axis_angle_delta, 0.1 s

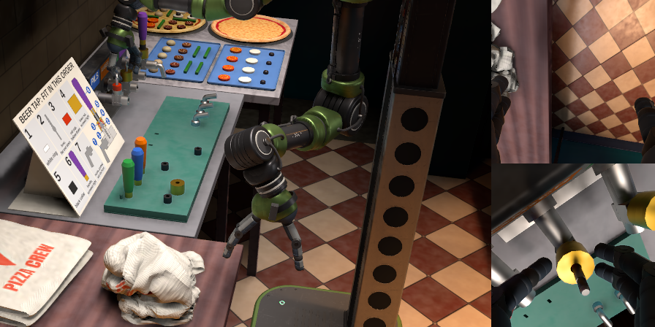R 698 -266 130, -8 -15 -98, -45 -88 17, 44, tips 0 -31 145, 12 30 146, -12 30 147. L 183 516 102, 10 17 -98, -100 -1 -10, 126, tips 0 75 145, 12 -74 147, -12 -74 147. Base. Camera 107 1697 994, 9 -86 -50, -99 -14 6

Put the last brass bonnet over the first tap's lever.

right position: 0.0 0.0 1.4; thumb: 0.0 0.0 0.0; index: 0.0 0.1 0.0; middle: 0.0 0.0 0.0
left position: 0.0 0.0 0.0; rotation: 0.31 0.95 -0.03 0.1
base: 0.0 0.0 0.0
